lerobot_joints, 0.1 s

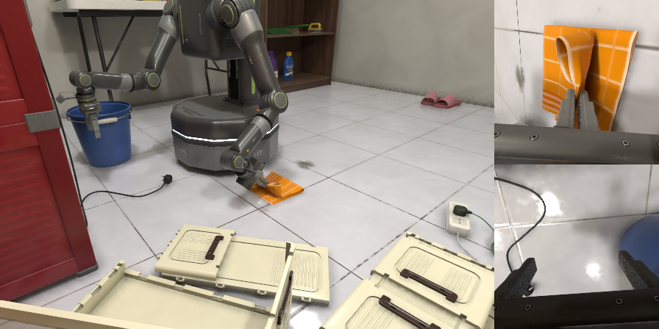R joints 37 -9 67 -5 -102 13, 581 -95 230, 0 0 -100, 0 -100 0, 110. L joints -12 23 72 18 -107 80, 110 428 47, -73 0 -69, 69 1 -73, 5. Torso joints 164. Camera 820 1244 634, -55 -72 -42, -79 61 -1
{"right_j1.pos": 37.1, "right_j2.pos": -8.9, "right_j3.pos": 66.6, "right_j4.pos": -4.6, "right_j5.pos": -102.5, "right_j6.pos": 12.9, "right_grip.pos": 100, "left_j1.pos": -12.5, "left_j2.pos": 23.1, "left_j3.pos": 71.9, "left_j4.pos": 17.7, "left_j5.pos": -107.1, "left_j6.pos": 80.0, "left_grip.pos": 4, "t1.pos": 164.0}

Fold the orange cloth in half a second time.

{"right_j1.pos": 37.1, "right_j2.pos": -8.9, "right_j3.pos": 66.6, "right_j4.pos": -4.6, "right_j5.pos": -102.5, "right_j6.pos": 12.8, "right_grip.pos": 100, "left_j1.pos": -9.7, "left_j2.pos": 21.9, "left_j3.pos": 66.1, "left_j4.pos": 15.6, "left_j5.pos": -105.1, "left_j6.pos": 78.6, "left_grip.pos": 0, "t1.pos": 164.1}
